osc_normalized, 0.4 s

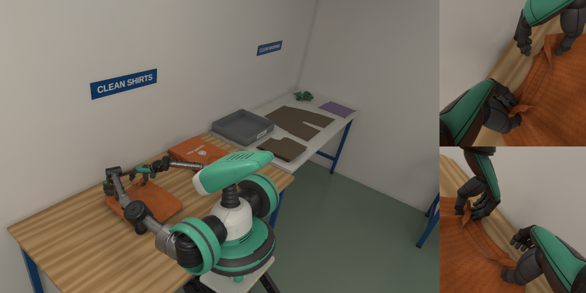R 743 -75 842, 25 13 -96, 87 41 28, 53, tips 15 13 125, 21 81 125, 4 80 125, -12 81 121, -28 83 109. L 730 73 827, -16 7 -98, -90 40 17, 18, tips 16 -28 124, 21 -61 125, 4 -60 126, -13 -61 122, -28 -66 109. Base. Camera -413 795 1964, 50 -70 -51, -76 -63 11

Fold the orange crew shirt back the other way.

[0.000, 0.000, 0.000, 0.000, 0.000, 0.000, -0.10, 0.000, 0.000, 0.000, 0.000, 0.000, 0.000, 0.000, 0.000, 0.000, 0.000, 0.000, 0.000, 0.000, 0.000, 0.000, -0.040, 0.013, 0.016, -0.061, -0.116, 0.000, 0.96, -0.003, -0.034, 0.001, 0.000, 0.042, 0.002, 0.000, 0.045, 0.002, 0.000, 0.046, 0.001, -0.001, 0.047, 0.000, 0.000, 0.000, 0.000]
